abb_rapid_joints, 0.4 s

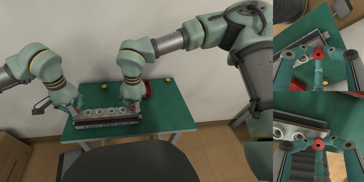R joints 110 19 -108 114 -102 87 -6, 409 -40 89, 0 0 -100, -32 -95 0, 22, tips 0 -20 146, 17 9 146, -15 10 146. L joints 83 46 -73 121 -135 129 116, 419 204 90, 0 0 -100, 5 100 0, 23, tips 0 19 146, 16 -10 146, -17 -9 146. Torso joints 246. Base. Camera 106 -10 503, 69 -10 -72, -14 -99 0
T_ROB_R: MoveAbsJ [109.7,19.0,-107.6,114.2,-102.2,86.6,-6.0], vmax, fine, tool0;
T_ROB_R: g_MoveTo 22.4;
T_ROB_R: Set_thumb [0.0,-19.8,146.2];
T_ROB_R: Set_index [17.0,9.4,145.8];
T_ROB_R: Set_middle [-15.2,10.3,145.6];
T_ROB_L: MoveAbsJ [82.6,45.6,-72.6,121.1,-134.8,129.1,115.7], vmax, fine, tool0;
T_ROB_L: g_MoveTo 22.6;
T_ROB_L: Set_thumb [0.0,19.5,145.9];
T_ROB_L: Set_index [16.3,-9.7,146.0];
T_ROB_L: Set_middle [-17.3,-9.0,145.9];
Set_torso [246.5];
Set_base [0.0,0.0,0.0];

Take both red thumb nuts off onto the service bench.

T_ROB_R: MoveAbsJ [111.3,19.4,-106.6,114.0,-100.6,87.9,-7.4], vmax, fine, tool0;
T_ROB_R: g_MoveTo 7.9;
T_ROB_R: Set_thumb [0.0,-9.1,141.4];
T_ROB_R: Set_index [5.8,0.3,139.8];
T_ROB_R: Set_middle [-6.4,0.9,140.6];
T_ROB_L: MoveAbsJ [84.6,45.3,-72.2,120.7,-133.7,130.6,115.3], vmax, fine, tool0;
T_ROB_L: g_MoveTo 8.1;
T_ROB_L: Set_thumb [0.0,5.3,139.5];
T_ROB_L: Set_index [-2.0,1.1,135.6];
T_ROB_L: Set_middle [1.9,1.5,135.0];
Set_base [0.1,0.0,0.0];
